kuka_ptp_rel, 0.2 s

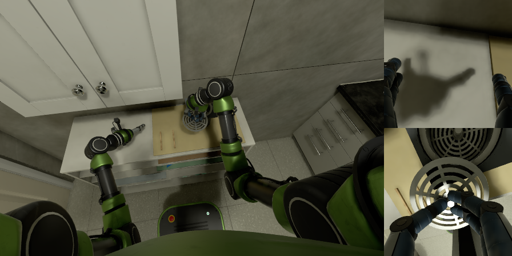R joints -9 14 115 40 -102 129, 528 -78 970, 8 6 -100, -23 -97 -7, 1, tips 0 -9 144, 12 8 146, -12 10 146. L joints 18 -8 112 51 -74 58, 565 264 880, 74 6 -67, 8 -100 0, 126, tips 0 75 145, 12 -74 147, -12 -74 147. Torso joints 615. Camera 100 -9 1605, 51 -7 -86, -13 -99 0

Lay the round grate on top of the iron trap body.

R: PTP_REL {A1 1.19, A2 6.14, A3 -9.28, A4 -1.69, A5 -1.37, A6 -2.94}
R: GRIP(0.0)
L: PTP_REL {A1 0.02, A2 -0.09, A3 0.13, A4 0.02, A5 -0.02, A6 -0.01}
